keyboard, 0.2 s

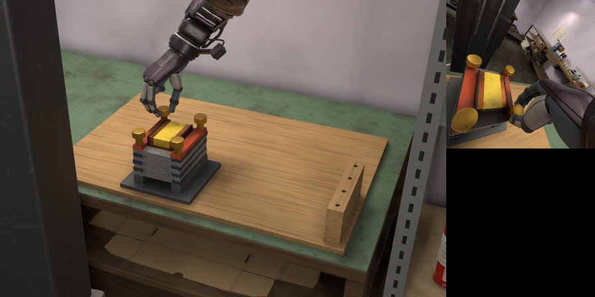R -111 568 1109, 0 100 0, -90 0 -44, 17, tips 14 24 104, 19 53 105, 7 54 105, -8 33 49, -18 33 45. Base. Camera 700, 1 51 86, 100 -1 0

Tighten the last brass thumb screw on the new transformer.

> e17 x15
